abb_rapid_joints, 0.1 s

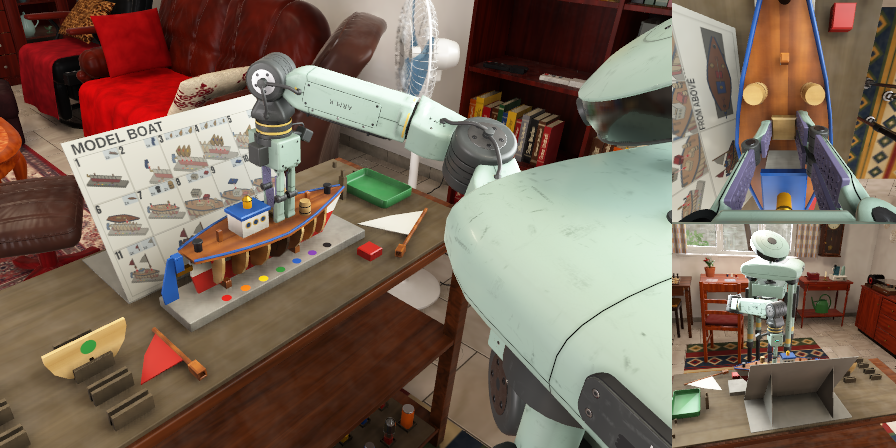R joints 24 111 -85 72 -71 101 117, 793 153 145, 0 0 -100, -91 -41 0, 29. Torso joints 561. Base. Camera -100 396 653, 80 -33 -51, -37 -93 2
MoveAbsJ [23.5,111.1,-85.0,72.1,-71.1,100.8,117.4], vmax, fine, tool0;
g_MoveTo 29.4;
Set_torso [560.9];
Set_base [0.0,0.0,0.0];

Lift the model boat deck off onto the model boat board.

MoveAbsJ [23.3,111.7,-84.7,71.5,-70.7,101.3,117.2], vmax, fine, tool0;
g_MoveTo 0.0;
Set_base [0.0,-0.2,0.0];
